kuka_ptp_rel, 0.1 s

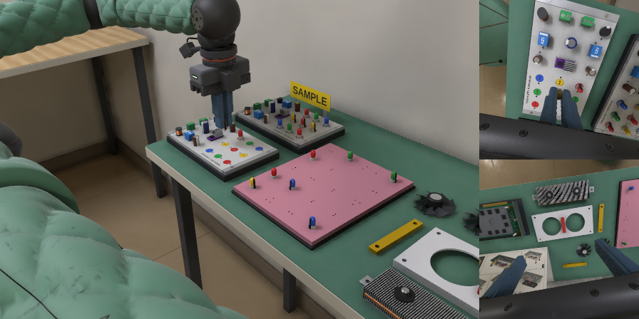R joints 62 87 -36 111 -82 115 -154, 560 -625 246, 0 0 -100, 0 100 0, 110. L joints 89 25 -84 119 91 -95 -1, 580 -68 63, -1 0 -100, 99 -11 -1, 8. Torso joints 484. Base. Camera 47 -723 459, 57 65 -50, 73 -68 -5

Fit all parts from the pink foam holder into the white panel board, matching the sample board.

L: PTP_REL {A1 -0.45, A2 0.17, A3 -0.40, A4 0.45, A5 -1.20, A6 0.47, A7 0.08}
L: GRIP(0.3)
